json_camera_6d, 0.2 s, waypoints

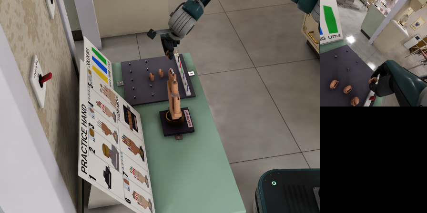R 33 -196 1434, 6 72 69, -35 -64 69, 0, tips 12 37 124, 17 61 125, 6 44 68, -10 41 61, -21 40 55. Base. Camera 905, -6 -72 -69
{"arm": {"position": [0.033, -0.196, 1.434], "rotation": [-0.936, 0.285, -0.209, -0.348, -0.636, 0.689], "gripper": 0.000, "thumb": [0.012, 0.037, 0.124], "index": [0.017, 0.061, 0.125], "middle": [0.006, 0.044, 0.068], "ring": [-0.010, 0.041, 0.061], "little": [-0.021, 0.040, 0.055]}, "base": [0.000, 0.000, 0.000]}

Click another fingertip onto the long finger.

{"arm": {"position": [0.033, -0.189, 1.402], "rotation": [-0.861, 0.391, -0.326, -0.505, -0.577, 0.642], "gripper": 0.001, "thumb": [0.019, 0.065, 0.111], "index": [0.021, 0.033, 0.112], "middle": [0.006, 0.044, 0.066], "ring": [-0.010, 0.041, 0.058], "little": [-0.021, 0.040, 0.054]}, "base": [0.000, 0.000, 0.000]}
